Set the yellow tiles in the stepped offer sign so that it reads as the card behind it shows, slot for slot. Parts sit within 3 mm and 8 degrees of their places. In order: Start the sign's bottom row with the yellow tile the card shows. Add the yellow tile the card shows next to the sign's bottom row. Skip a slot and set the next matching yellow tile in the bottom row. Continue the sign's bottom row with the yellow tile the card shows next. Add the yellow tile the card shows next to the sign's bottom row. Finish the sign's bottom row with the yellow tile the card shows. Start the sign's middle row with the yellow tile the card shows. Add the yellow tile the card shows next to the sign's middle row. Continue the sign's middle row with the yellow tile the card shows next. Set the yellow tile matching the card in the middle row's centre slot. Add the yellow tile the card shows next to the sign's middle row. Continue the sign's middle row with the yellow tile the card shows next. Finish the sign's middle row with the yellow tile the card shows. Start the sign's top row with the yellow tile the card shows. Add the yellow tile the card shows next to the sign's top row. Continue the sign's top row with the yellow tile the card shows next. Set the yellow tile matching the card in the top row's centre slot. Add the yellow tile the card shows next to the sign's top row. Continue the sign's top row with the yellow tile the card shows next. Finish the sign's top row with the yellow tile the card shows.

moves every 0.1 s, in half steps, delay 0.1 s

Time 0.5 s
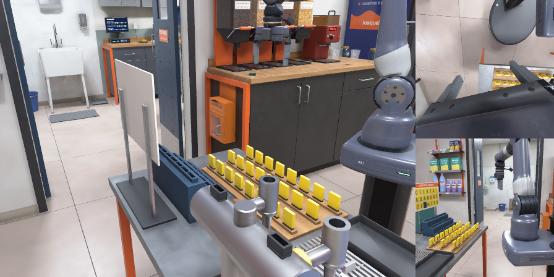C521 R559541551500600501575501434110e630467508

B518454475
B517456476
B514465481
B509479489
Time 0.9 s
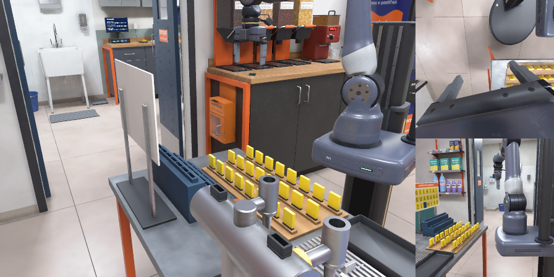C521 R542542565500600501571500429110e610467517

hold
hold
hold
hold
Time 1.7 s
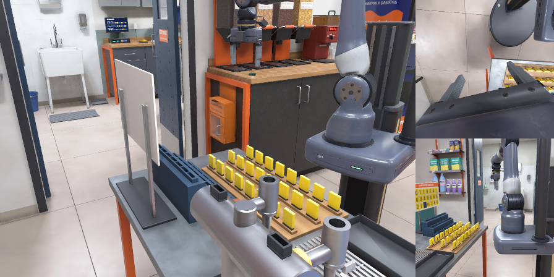C521 R538543564500600501576501435099e607466518

R504534404500468500460
R507536401498470500460
R510536404498470500460
R513536402498468501460
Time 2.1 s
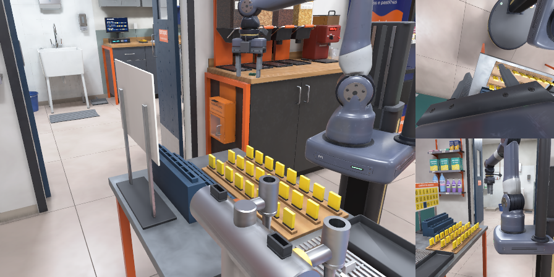C521 R539552541500600501590500457059e612465512

R517536401498468501466
R518536404500470500500
R520536404500470500500
R522536407498470500500
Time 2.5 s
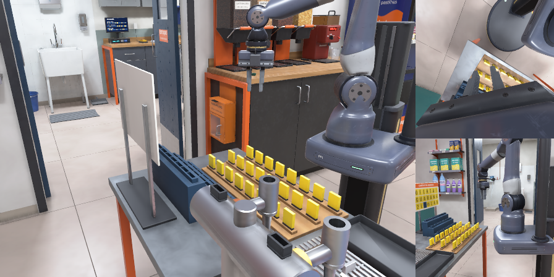C521 R542560520500600502598500480023e617465509

R526538405498468500500
R528536408498470500500
R532536407498470500500
R534536407498470500500
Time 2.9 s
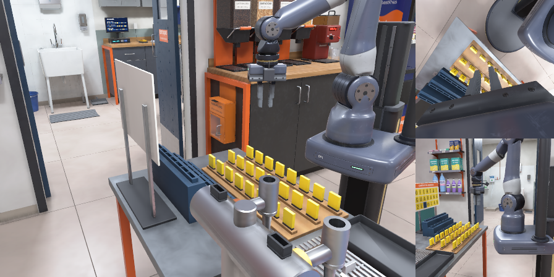C521 R548568499500600501600500503020e619465508

R535536410498470500500
R537538410498468500500
R539540413498468500500
R538544418496470499500
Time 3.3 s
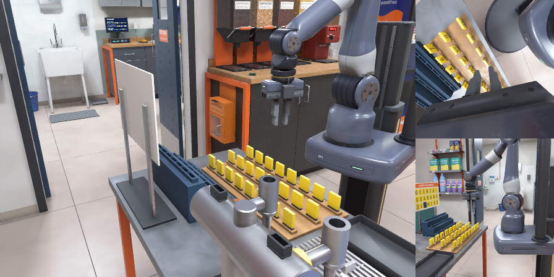C521 R556576479500600501596500527020e616465507

R535558430496470499500
R527570447498472500500
R516568469498484500500
R507556487
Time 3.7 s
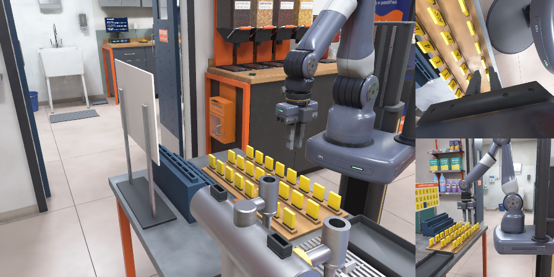C521 R562588466500600500589500546020e607466499

R503538497
R500520500500500500500
R500508502
hold
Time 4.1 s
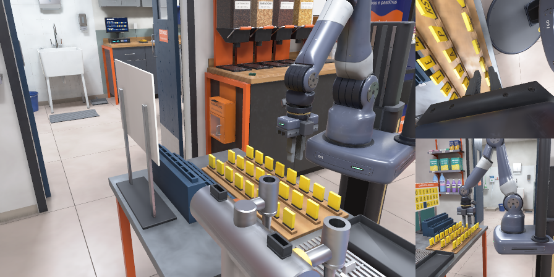C521 R563597464500600500588500548020e600468493

hold
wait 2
R494520499500498500500
R491540496
R493544496501500502500
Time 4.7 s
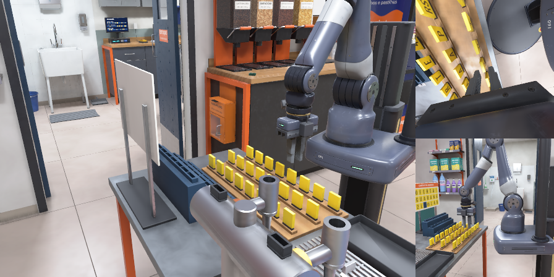C521 R563599464500600500588500548020e598469491

R498534500
R500526500500500500500
R500520502
R500510502
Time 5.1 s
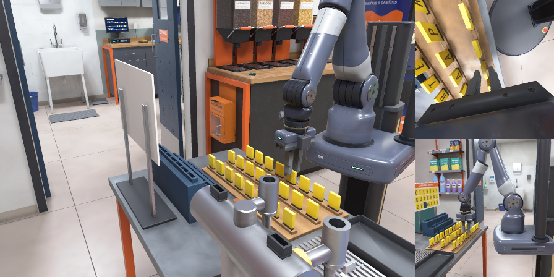C521 R562607463499600501587500548020e591473485

hold
hold
R500500500500500500480
hold
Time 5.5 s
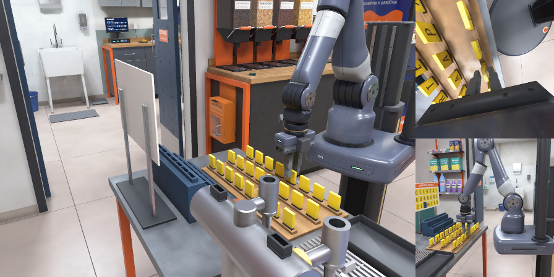C521 R562609463499600500588500548020e590473485

hold
hold
hold
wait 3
R501476502
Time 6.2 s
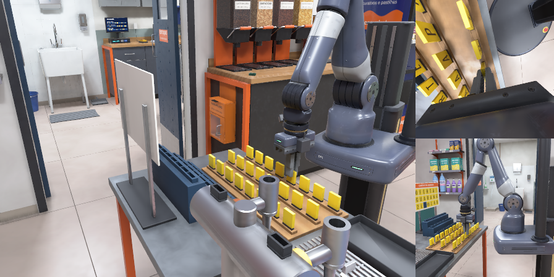C521 R562609463500600501588500548007e590473484

R498450500
R485430494
R466428486
R438450473
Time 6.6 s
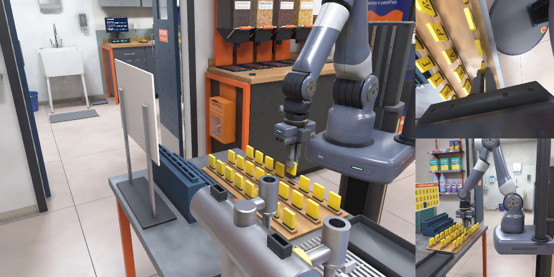C521 R561602463499600501588500548007e597470490

R416478462
R405496457
R405500457
R405502459
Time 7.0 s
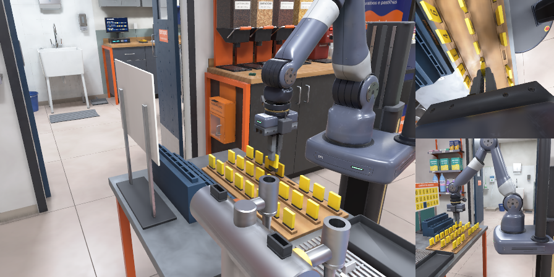C521 R546592456500600501588500548007e591472488

R403502457498498501500
R405504457
R413508461
R432520468
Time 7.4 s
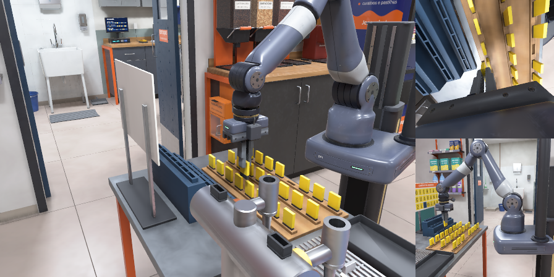C521 R523593446500600500587500549007e578480481

R454528477
R478524487
R493514494
R500506500
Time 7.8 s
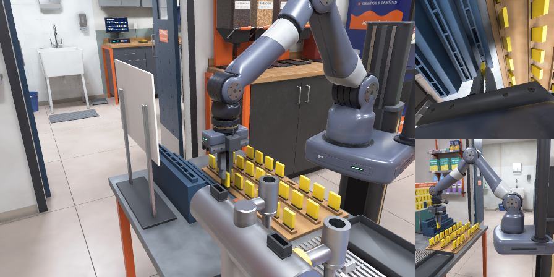C521 R512598441500600500587500549007e569488476

hold
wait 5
R501498502
hold
hold
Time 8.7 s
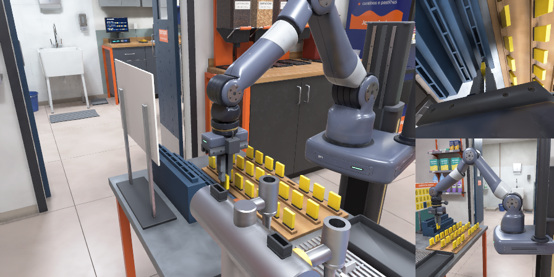C521 R512599440499600500587501549007e569488476

R502498500
hold
R501498502
R501506506
R500514508501502502500
R501516506
R501514504
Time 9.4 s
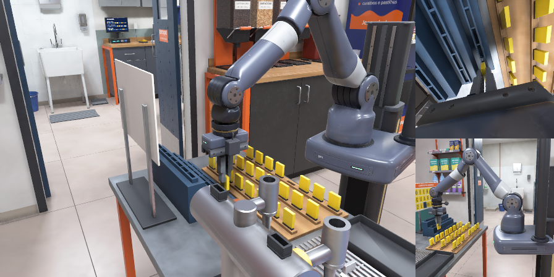C521 R512601441499600501588501548007e568489476

R501516502
R501516502
R501510502
hold
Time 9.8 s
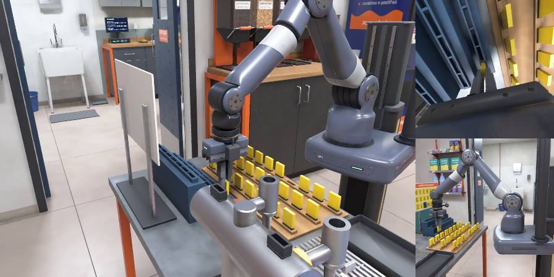C521 R512604441498600501588501548007e567490475

hold
R500500500500500500513
hold
hold
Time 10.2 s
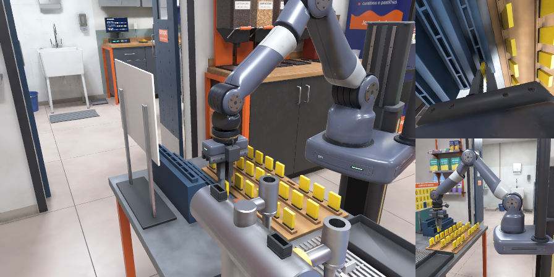C521 R512605441498600501588501548014e567490475

R501498502
R501484502
R501462502
R510442494
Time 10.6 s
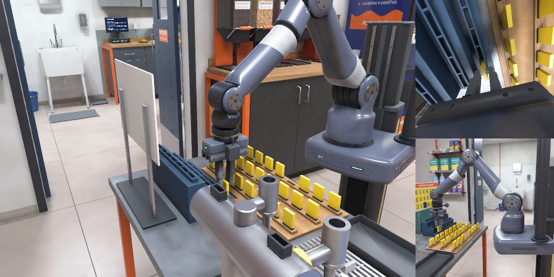C521 R512602442498600501588501548020e567490475

R525432479
R548448462
R568486448
R581514437500500498500
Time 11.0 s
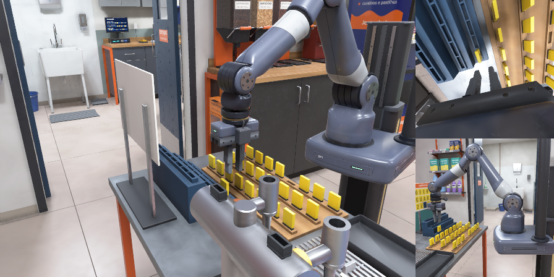C521 R519591435498600501588501548020e575484476

R581524435
R583526435
R581524437
R570522445
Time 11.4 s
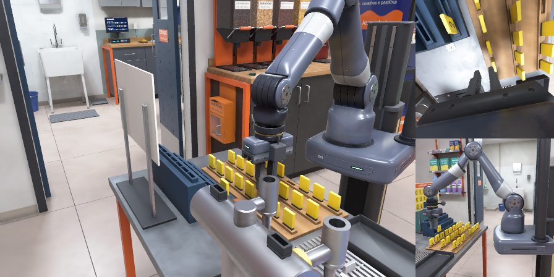C521 R537596421499600501588501548020e582484468

R558520456
R537516472
R522514485
R510508494
